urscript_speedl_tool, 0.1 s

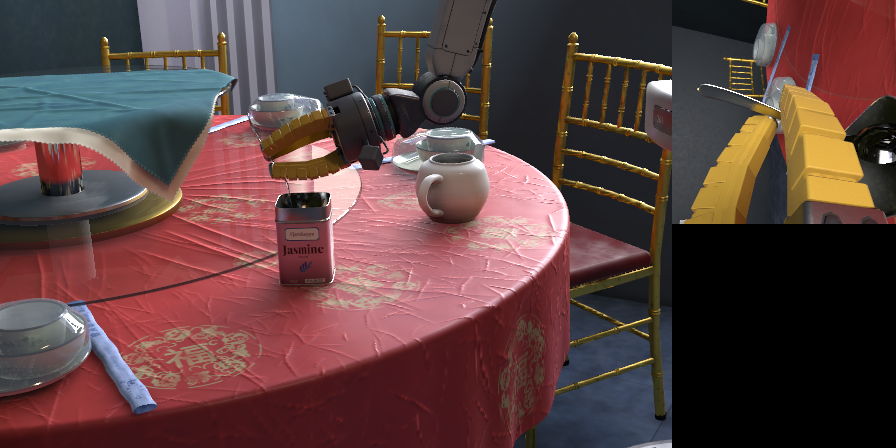R -106 318 1277, -95 27 -14, 15 81 56, 13. Camera 1254, -2 31 95, 100 5 0

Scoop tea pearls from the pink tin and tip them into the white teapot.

speedl(in_tool([-0.040, 0.055, 0.006, 0.00, 0.00, 0.00]), a=5)
rq_move(231)
